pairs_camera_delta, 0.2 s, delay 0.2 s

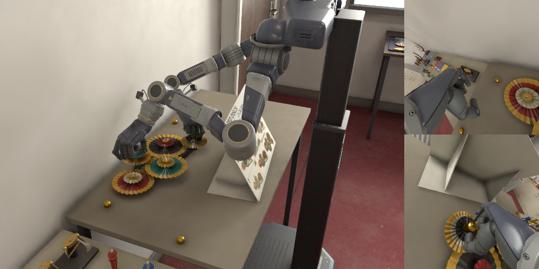R -36 6 1715, 0 87 50, 70 36 -61, 19, tips 16 23 106, 17 71 108, 6 43 74, -10 41 65, -21 39 59. L -228 76 1320, 1 86 50, 83 -28 48, 19, tips 16 -23 107, 17 -71 108, 6 -43 74, -10 -40 66, -21 -39 59. Base. Camera 1735, 0 -86 -50

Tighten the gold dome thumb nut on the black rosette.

R: position x=-1 y=-1 z=+1 rotation rx=+0.4 ry=+1.8 rz=+1.3 grip=-8 thumb thumb_x=+1 thumb_y=+7 thumb_z=-2 index index_x=+0 index_y=-5 index_z=-2 middle middle_x=+0 middle_y=+0 middle_z=-2 ring ring_x=+0 ring_y=+0 ring_z=-1 little little_x=+0 little_y=+0 little_z=-2 | L: position x=-1 y=+1 z=+0 thumb thumb_x=+0 thumb_y=+0 thumb_z=+0 index index_x=+0 index_y=-1 index_z=+0 middle middle_x=+0 middle_y=-1 middle_z=-1 ring ring_x=+0 ring_y=+0 ring_z=+0 little little_x=+1 little_y=+0 little_z=-1 | base forward=+0 left=+0 turn_left=+0.0
